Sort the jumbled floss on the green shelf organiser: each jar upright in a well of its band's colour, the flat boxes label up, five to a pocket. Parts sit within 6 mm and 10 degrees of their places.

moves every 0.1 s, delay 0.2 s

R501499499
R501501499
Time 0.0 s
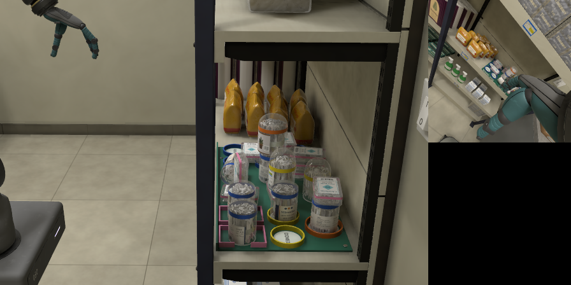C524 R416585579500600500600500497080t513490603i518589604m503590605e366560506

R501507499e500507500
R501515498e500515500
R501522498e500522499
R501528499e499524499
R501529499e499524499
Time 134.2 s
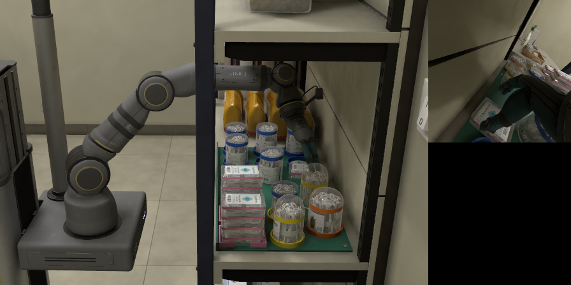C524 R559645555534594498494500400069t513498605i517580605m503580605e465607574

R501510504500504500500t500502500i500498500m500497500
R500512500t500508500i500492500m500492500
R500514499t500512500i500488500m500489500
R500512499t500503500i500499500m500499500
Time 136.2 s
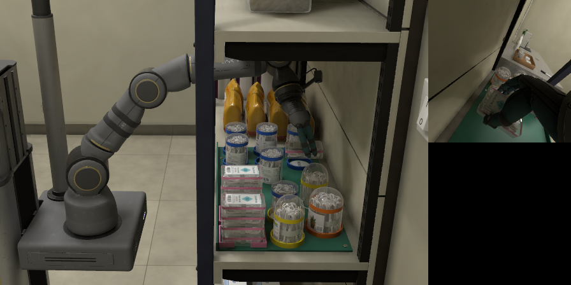C524 R552626536536593495491498400049t513508605i518570605m503571605e459601568

R468484445500498500500
R466489444500498500500
R465493445500498501500
R463497446500498501500
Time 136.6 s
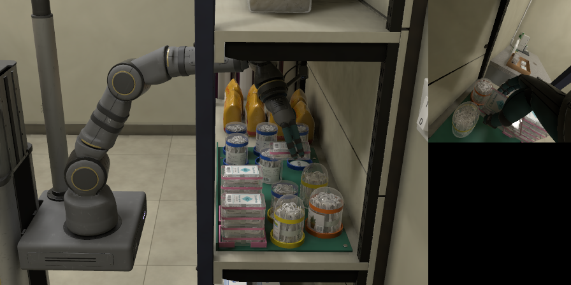C524 R542620518536593495494497400049t513508605i518570605m503571605e450596563

R463500449501498501500
R464507454501498501500
R466513460501498501500
R471519470501499501500
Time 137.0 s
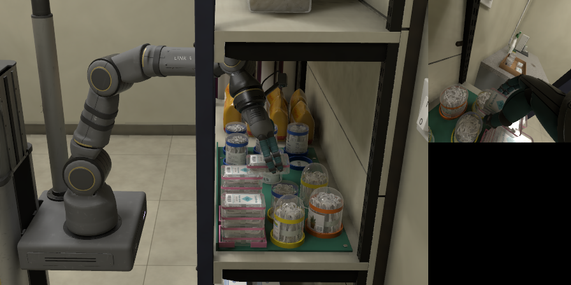C524 R528619499535593497496498400049t513508605i518570605m503571605e441592559

R476520480
R485515489501500501500
hold
R499502499t502514499
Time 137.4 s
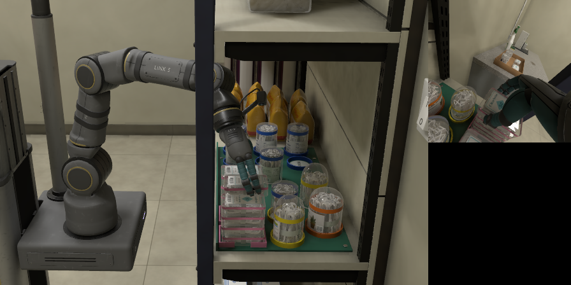C524 R517626489535594499498499400049t513508605i518570605m503571605e434591558

hold
hold
hold
hold
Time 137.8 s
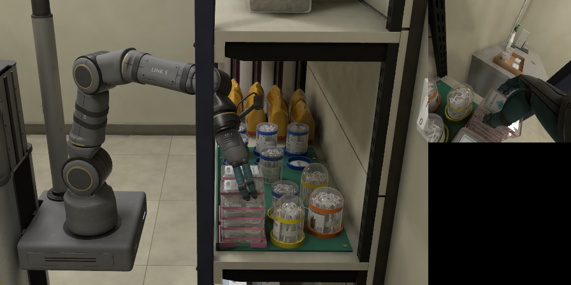C524 R516627489534594499498500400049t513508605i518570605m503570605e433590558

R501500500
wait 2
R502501500501499505500
R503502500501499509500
R504502500500499509500
R502502500
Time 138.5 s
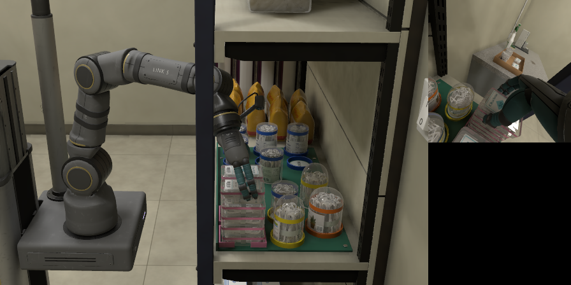C524 R517627489531595500499500400049t514508605i518570605m503570605e434591558

R501503500
R500504500t500510499i500493500m500496500
Rt500503500i500498500m500499500
R500502500t500499500i500501500m500501500
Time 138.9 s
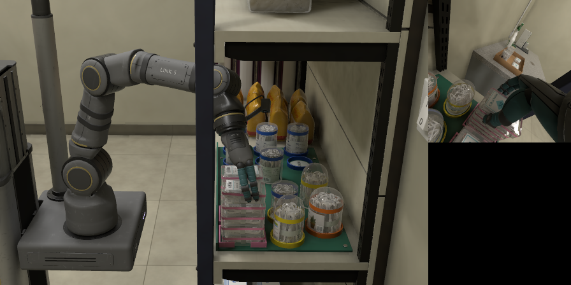C524 R517628489525597500499500400049t514508605i518570605m503570605e437592557

Rt500499500i500501500m500501500
Rt500498500i500502500m500502500
R501497499t500498500i500503500m500503500
R501494500t500494500i500506500m500506500
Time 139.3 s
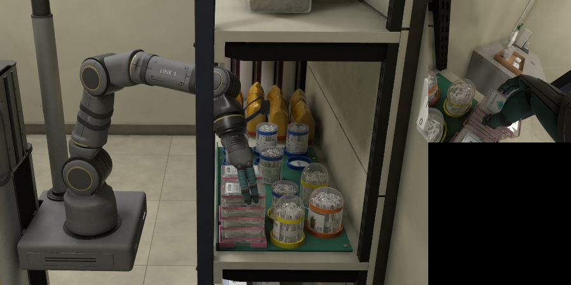C524 R517629489525597500499500400053t513506605i518572605m503572605e437591557

R503487501500498499500t500493500i500508500m500507500
R506481505500495499500i500506500m500506500
R509481514499493498500t499497500
R512485525499491498500
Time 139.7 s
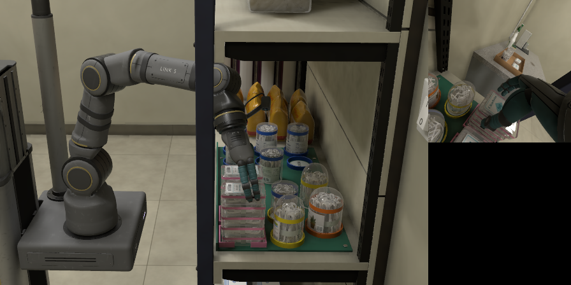C524 R518626489526597500500500400065t513501605i518579605m503578605e437592557

R514492538499490498500
R514497547500489498500
R514502554501488498500
R514505557501487498500
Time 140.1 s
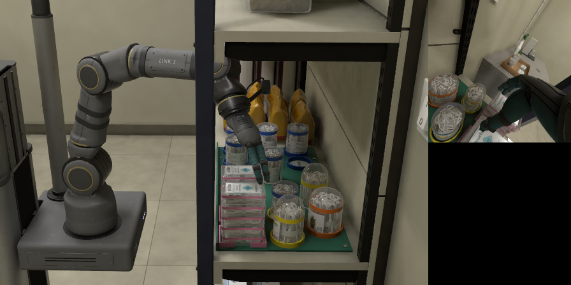C524 R523621502528596502514498401069t513499605i518580605m503580605e434591559

R514508560501487498500
R513510561501487498500
R512512561502487498500
R511513560502488498500
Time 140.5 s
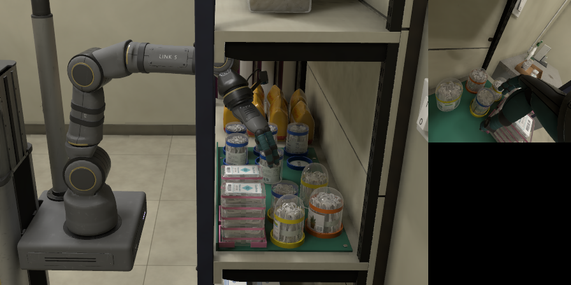C524 R528623521530595507527499404069t513499605i518580605m503580605e429590561

R511513556502489499500
R510513552501490499500
R508512543501491499500
R506510535501493499500
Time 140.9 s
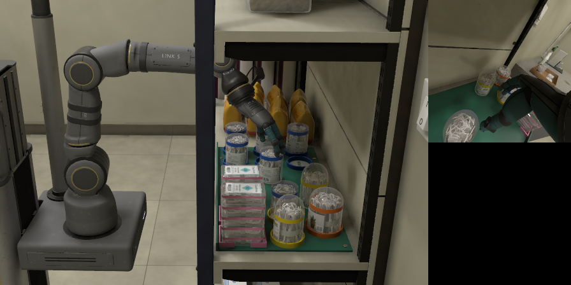C524 R532628542530594513541499409069t513499605i518580605m503580605e426589563

R503505521
R502502509501498500500
hold
hold
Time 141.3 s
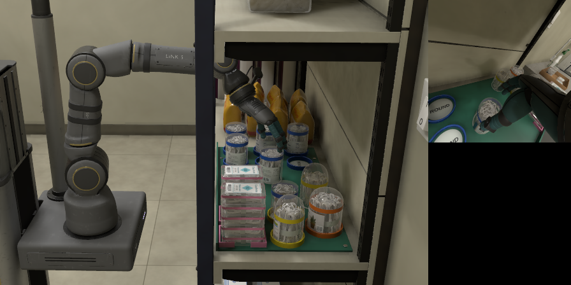C524 R534631554530594516548500412069t513499605i518580605m503580605e427589564

hold
hold
R500509499
R500518498i500497500m500497500
R500524498t500506500i500492500m500492500
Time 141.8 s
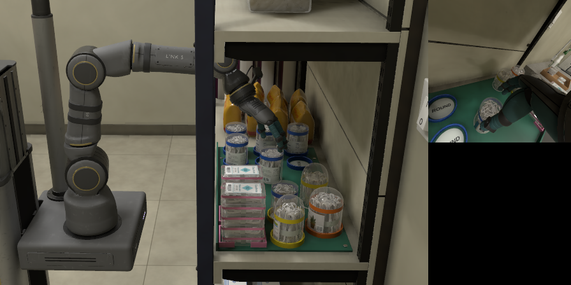C524 R534632554530594517549500413069t513499605i518580605m503580605e426589564

R500523498t500510500i500489500m500489500
R500517499i500495500m500495500
R500511499t500507499i500495500m500495500
Rt500500499i500498500m500499500
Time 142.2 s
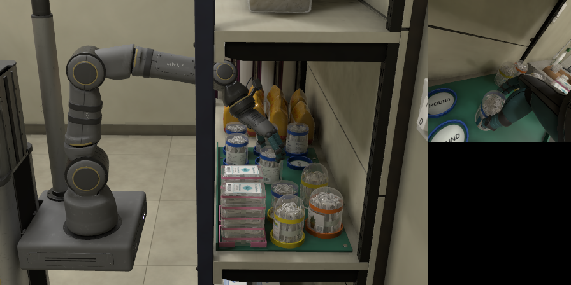C524 R534639554530594517549500413054t513505605i518572605m503572605e427589564

R500503500t500504500i500494500m500497499
Rt500510500i500491499m500495499
R501500500t500511500m500496499
R501493500t500514499i499490499m500493499
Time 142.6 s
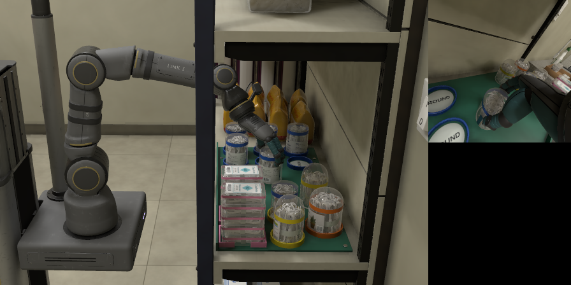C524 R534641554530594517549500413052t513506604i518570605m503571605e427589564

R502487501
R508483507
R517484515
R526488524
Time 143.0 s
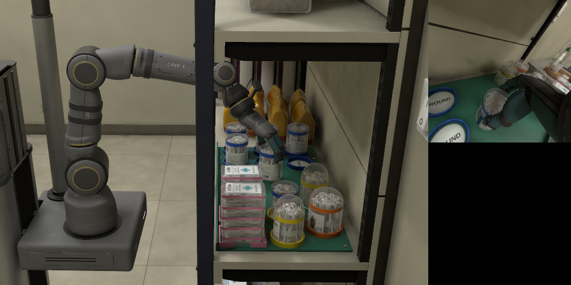C524 R534638554530594517549500413050t513506605i518569605m503569605e427589564

R531492529
R533496531
R533500531
R529504528
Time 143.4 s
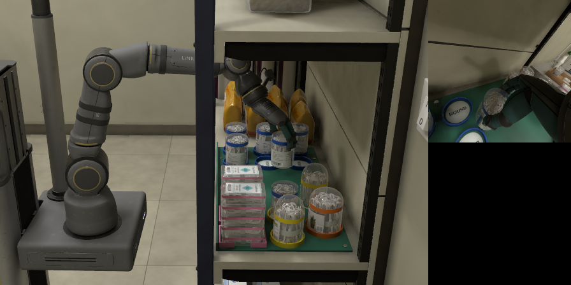C524 R543634563530594517549500413050t513506605i517569605m503569605e435591566

R524507523
R515506514
hold
hold
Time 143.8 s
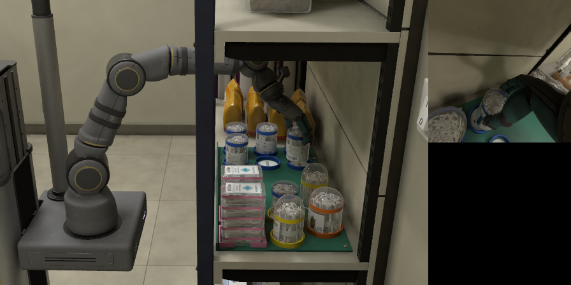C524 R554636573530594517549500413050t513506605i517569605m503569605e447595569

hold
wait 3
R500499498
hold
hold
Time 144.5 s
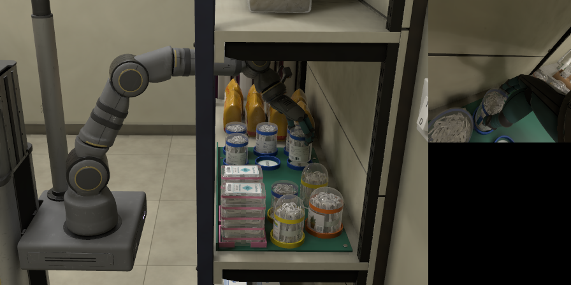C524 R555636574530594517549500413050t513506605i517569605m503569605e449596570

hold
R501502499500500501500
R501506499
R501509499
R501509499
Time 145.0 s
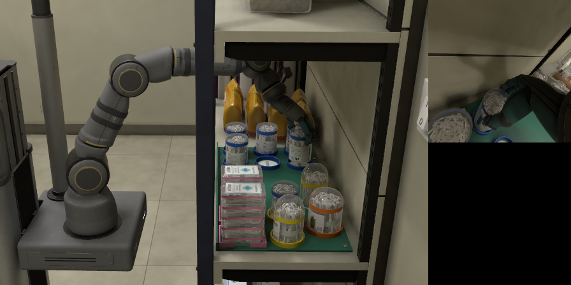C524 R555637573530594517549500413050t513506605i517569605m503569605e449596570

R500508499
R500507499
hold
hold
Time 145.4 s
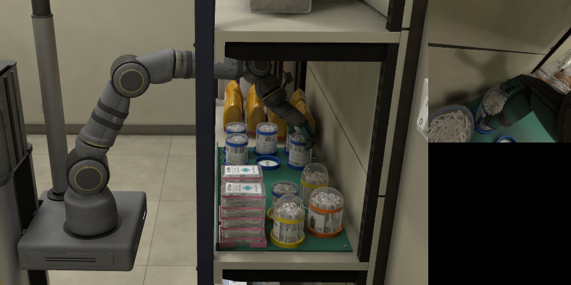C524 R555640573529594517549500413050t513506605i517569605m503569605e449596570

hold
R500500500t500511500i500493500m500496500
Rt500504500i500498500m500499500
Rt500499500i500501500m500501500
Rt500499500i500501500m500501500
R501498499t500498500i500502500m500502500
R499494498t500498500i500502500m500502500
R490491492498499501500t500494500i500507500m500507500
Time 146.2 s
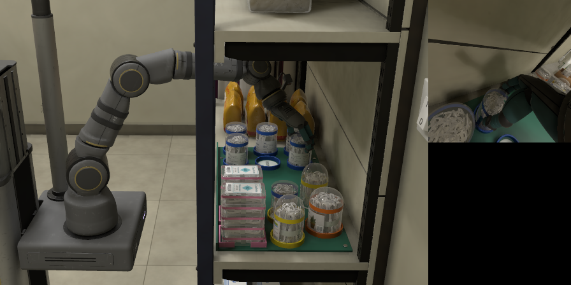C524 R555641573529594517549500413053t513505605i518570605m503571605e449596570

R480489483496497502500t500492500i500510500m500509500
R474488470494496502500t500495500i500508500
R475488460492495503500
R478489450491495504500
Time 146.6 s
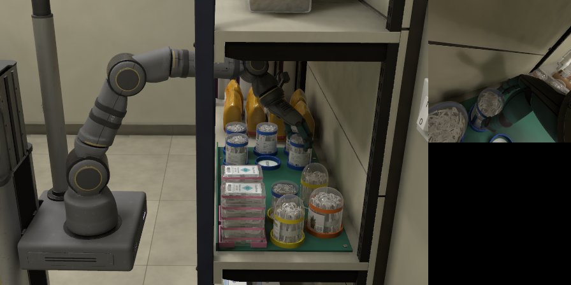C524 R552638571528595515550499413064t513500605i518576605m503576605e446595569

R480490444490495504500
R483490440490494504500
R486491438489494504500
R490493436489494504500
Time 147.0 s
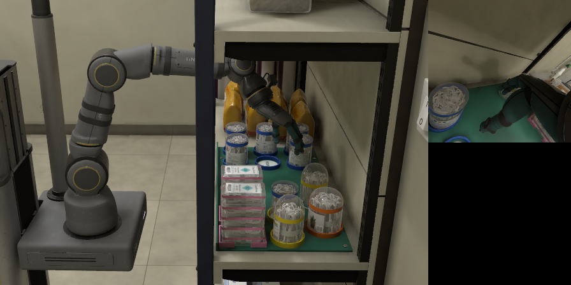C524 R543634554524597507556492417070t512498605i518580605m503580605e437591565

R492495436490494504500
R495497439491495504500
R497498443491495504500
R499500451492496503500
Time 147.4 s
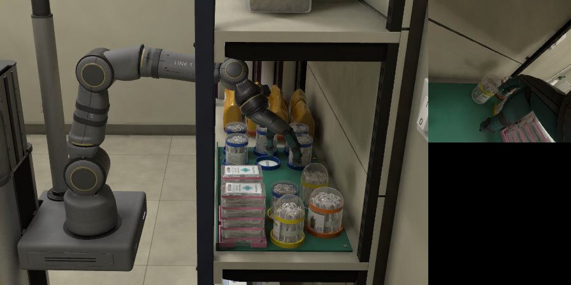C524 R538632531518598495563485424070t512498605i518580605m503580605e433590562

R499500459493497502500
R500500475496498501500
hold
hold
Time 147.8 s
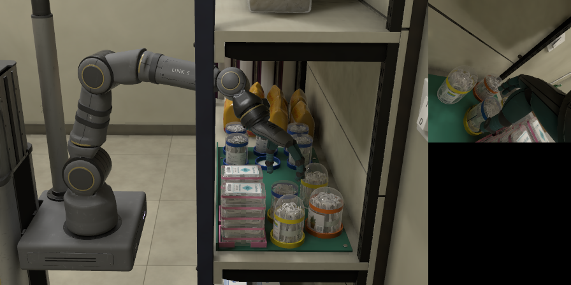C524 R536631511514598486568480429070t512498605i518580605m503580605e436591560

hold
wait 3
R501500501
hold
hold
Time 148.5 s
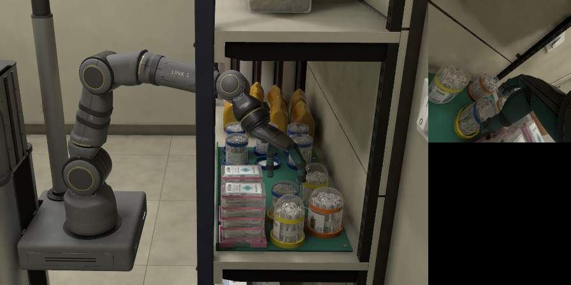C524 R536631509514598485568479430070t512498605i518580605m503580605e436591560

hold
R500509499
R499517498t500502500i500497500m501497500
R499522499t500508500i500492500m501491500
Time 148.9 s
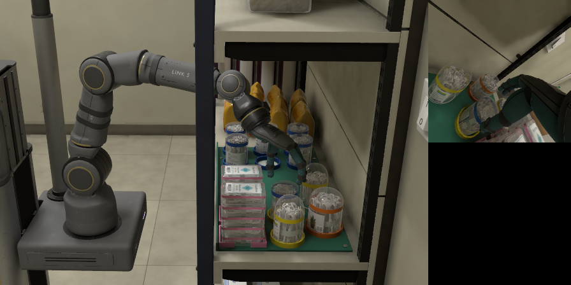C524 R536632509514598485568479430070t512498605i518580605m503580605e436591560

R500520499t500511500i500489500m500489500
R501516500t500503500i500499500m500499500
R500510499t500504500i500497500m500499500
R500505500t500509500i500494500m500498500
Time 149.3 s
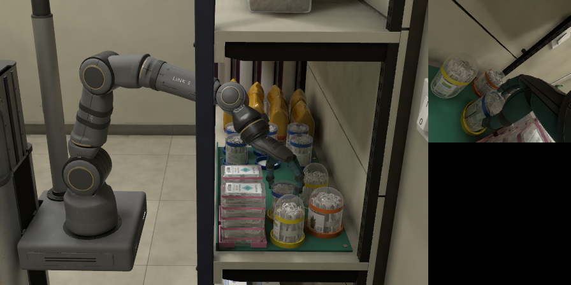C524 R536639509514598485568479430054t513505605i518572605m504572605e436591560

R500502499t501514499i500490499m500494499
hold
Rt501513499i500490499m500494499
R500494500t501514499
